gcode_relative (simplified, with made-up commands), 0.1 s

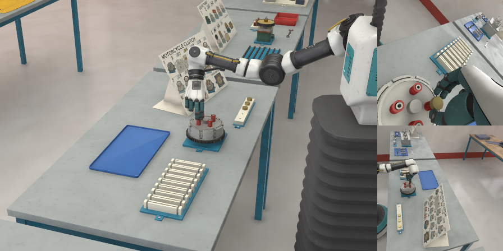R 544 -302 129, 0 0 -100, -2 100 0, 26, tips 15 26 125, 23 67 125, 7 67 125, -10 40 66, -21 39 59. Base. Camera 481 1543 1054, 5 -88 -47, -100 -6 1

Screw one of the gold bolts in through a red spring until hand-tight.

G91 G1 X-0.3 Y-0.5 Z0.2 A0.0 B0.0 C0.0 S26.1
